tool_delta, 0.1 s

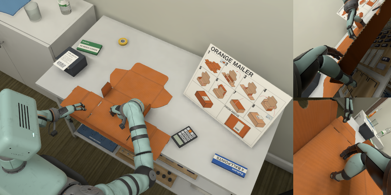R -134 1225 688, 0 100 0, -76 0 65, 51, tips 13 8 104, 17 71 105, 4 72 105. L -328 1206 694, 32 91 25, -72 41 -56, 74, tips 12 5 105, 18 -82 105, 3 -82 105. Base. Camera 1989, 0 84 55, 100 0 0

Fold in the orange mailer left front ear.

R500499508501500500501t500500501i500500501m500499500 L500500501500500500500t499500500i500500500m500500500 B500500500
